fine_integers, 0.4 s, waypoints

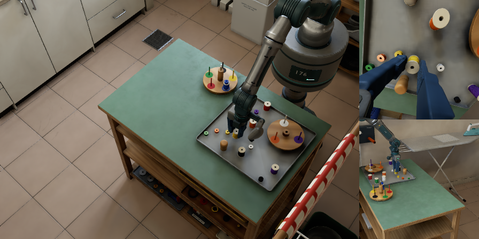R 595 -255 874, 0 0 -100, 39 92 0, 29. Base. Camera 1568 -210 2331, -55 -18 -81, -26 96 -4
59536,-25520,87412,6238,30767,10,2888,0,0,0

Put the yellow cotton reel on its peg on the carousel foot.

46388,-28555,92141,6251,30789,10,1944,6,0,1
